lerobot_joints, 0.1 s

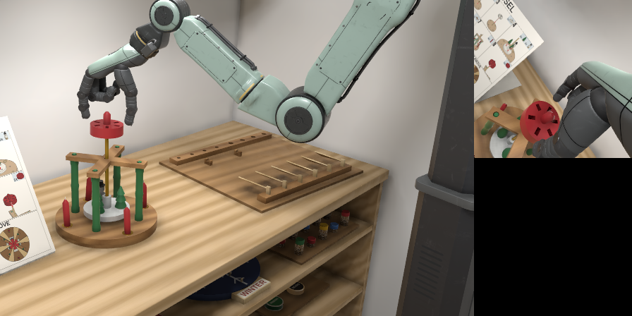R joints -29 20 106 4 -88 -5, 586 319 264, 1 2 -100, 82 57 2, 53, tips 20 7 149, 19 105 150, 8 52 88, -13 48 79. Torso joints 818. Base. Camera -594 1101 726, 66 -66 -36, -69 -72 7
{"j1.pos": -28.8, "j2.pos": 19.7, "j3.pos": 106.0, "j4.pos": 4.3, "j5.pos": -87.6, "j6.pos": -4.8, "grip.pos": 46, "thumb_x.pos": 19.5, "thumb_y.pos": 6.7, "thumb_z.pos": 148.6, "index_x.pos": 19.5, "index_y.pos": 105.1, "index_z.pos": 150.1, "middle_x.pos": 8.2, "middle_y.pos": 52.1, "middle_z.pos": 88.4, "ring_x.pos": -13.5, "ring_y.pos": 48.4, "ring_z.pos": 78.9, "t1.pos": 818.0, "forward.pos": 0.0, "left.pos": 0.0, "turn_left.pos": 0.0}

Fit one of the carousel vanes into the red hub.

{"j1.pos": -29.5, "j2.pos": 19.5, "j3.pos": 107.3, "j4.pos": 0.8, "j5.pos": -88.4, "j6.pos": -1.4, "grip.pos": 36, "thumb_x.pos": 19.5, "thumb_y.pos": 15.7, "thumb_z.pos": 148.6, "index_x.pos": 19.5, "index_y.pos": 97.1, "index_z.pos": 150.1, "middle_x.pos": 8.2, "middle_y.pos": 52.1, "middle_z.pos": 88.8, "ring_x.pos": -13.4, "ring_y.pos": 48.3, "ring_z.pos": 80.3, "t1.pos": 818.0, "forward.pos": -0.1, "left.pos": 0.0, "turn_left.pos": 0.0}
